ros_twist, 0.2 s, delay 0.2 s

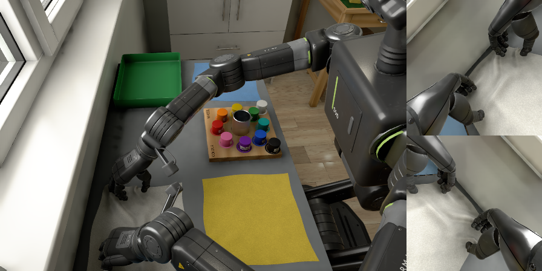R 650 101 27, 1 1 -100, 93 36 1, 38, tips 15 23 124, 21 75 126, 4 76 125, -13 76 123, -28 79 111. L 631 264 28, 1 0 -100, -97 22 -1, 54, tips 15 -15 125, 21 -83 126, 4 -85 126, -12 -80 122, -27 -82 109. Base. Camera 475 503 687, -1 -67 -74, -100 1 0

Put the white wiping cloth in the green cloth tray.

right_twist: {linear: {x: 0.004, y: 0.000, z: 0.013}, angular: {x: 0.00, y: 0.00, z: 0.00}}
right_gripper: {position: 0.072}
right_thumb: {thumb_x: -0.002, thumb_y: 0.004, thumb_z: -0.005}
right_index: {index_x: 0.000, index_y: 0.000, index_z: 0.000}
right_middle: {middle_x: 0.000, middle_y: 0.000, middle_z: 0.000}
right_ring: {ring_x: 0.000, ring_y: 0.000, ring_z: 0.000}
right_little: {little_x: -0.002, little_y: 0.005, little_z: -0.001}
left_twist: {linear: {x: 0.004, y: -0.005, z: 0.012}, angular: {x: 0.00, y: 0.00, z: 0.00}}
left_gripper: {position: 0.077}
left_thumb: {thumb_x: 0.000, thumb_y: 0.000, thumb_z: 0.000}
left_index: {index_x: 0.000, index_y: 0.000, index_z: 0.000}
left_middle: {middle_x: 0.000, middle_y: 0.000, middle_z: 0.000}
left_ring: {ring_x: 0.000, ring_y: 0.000, ring_z: 0.000}
left_little: {little_x: -0.001, little_y: -0.014, little_z: -0.003}
cmd_vel: {linear: {x: 0.000, y: 0.000}, angular: {z: 0.00}}
